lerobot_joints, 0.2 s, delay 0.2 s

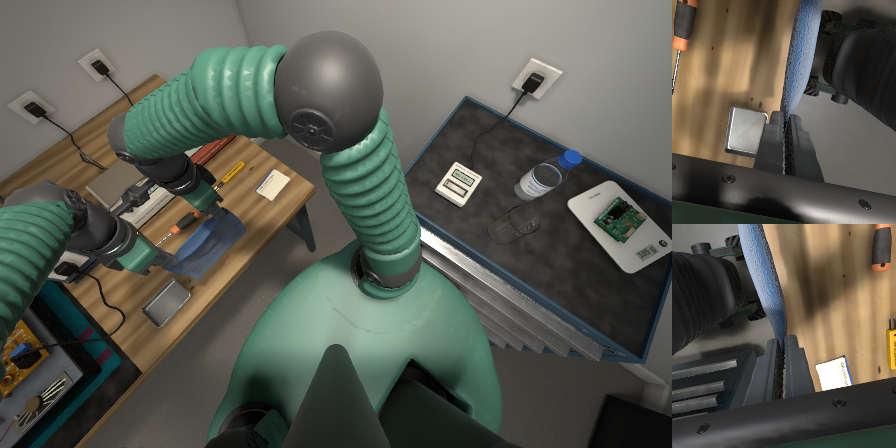R joints 3 17 25 106 -9 58 -64, 441 -70 249, 0 0 -100, 100 0 0, 6. L joints -5 16 15 107 -5 58 -68, 439 74 248, -1 0 -100, -100 0 1, 5. Torso joints 658. Base. Head -52 69. Camera 67 -44 819, 22 -29 -93, -79 -61 0
{"right_j1.pos": 2.6, "right_j2.pos": 17.4, "right_j3.pos": 25.0, "right_j4.pos": 106.2, "right_j5.pos": -8.5, "right_j6.pos": 58.3, "right_j7.pos": -64.2, "right_grip.pos": 5, "left_j1.pos": -4.9, "left_j2.pos": 16.2, "left_j3.pos": 15.3, "left_j4.pos": 106.9, "left_j5.pos": -4.7, "left_j6.pos": 57.8, "left_j7.pos": -67.6, "left_grip.pos": 5, "t1.pos": 658.0, "forward.pos": 0.0, "left.pos": 0.0, "turn_left.pos": 0.0, "pan.pos": -52.1, "tilt.pos": 68.8}

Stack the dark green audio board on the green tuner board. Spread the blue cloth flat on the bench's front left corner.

{"right_j1.pos": 2.7, "right_j2.pos": 17.4, "right_j3.pos": 25.0, "right_j4.pos": 106.3, "right_j5.pos": -8.5, "right_j6.pos": 58.2, "right_j7.pos": -64.3, "right_grip.pos": 4, "left_j1.pos": -4.9, "left_j2.pos": 16.2, "left_j3.pos": 15.3, "left_j4.pos": 106.9, "left_j5.pos": -4.7, "left_j6.pos": 57.8, "left_j7.pos": -67.6, "left_grip.pos": 4, "t1.pos": 658.0, "forward.pos": 0.1, "left.pos": 0.0, "turn_left.pos": 0.0, "pan.pos": -52.1, "tilt.pos": 68.8}
